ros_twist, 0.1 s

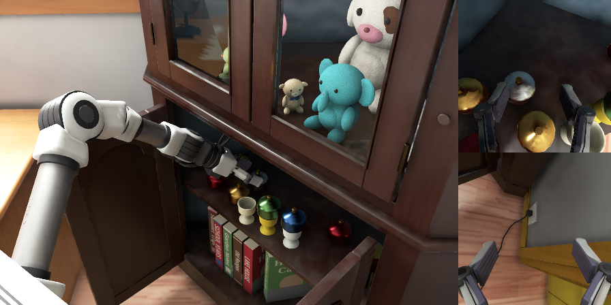R 488 -297 17, 58 39 -71, 80 -42 43, 96. L 693 492 84, 75 -22 -62, -22 -97 8, 69. Camera 154 -244 867, 42 67 -62, 84 -55 -2

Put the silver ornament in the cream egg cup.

right_twist: {linear: {x: 0.000, y: 0.000, z: 0.000}, angular: {x: 0.00, y: 0.00, z: 0.00}}
right_gripper: {position: 0.096}
left_twist: {linear: {x: 0.017, y: 0.022, z: -0.013}, angular: {x: 0.03, y: 0.02, z: 0.04}}
left_gripper: {position: 0.069}
